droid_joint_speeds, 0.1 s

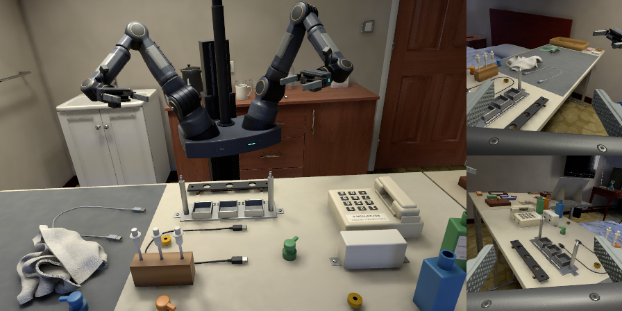R joints -21 -25 -84 112 48 86 44, 273 -406 1087, 76 64 -7, 64 -74 21, 110. L joints 11 12 -9 111 68 84 52, 419 142 1101, 21 -97 -7, -98 -22 1, 110. Torso joints 453. Base. Camera 1379 -349 1333, -88 23 -42, 28 96 -6

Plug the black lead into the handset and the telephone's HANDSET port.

[0.02, 0.00, 0.02, -0.01, 0.00, 0.02, 0.02, 0.00, 0.00, 0.00, 0.00, 0.02, 0.00, -0.01, -0.01, 0.00, 0.000, 0.000, 0.000, 0.00]
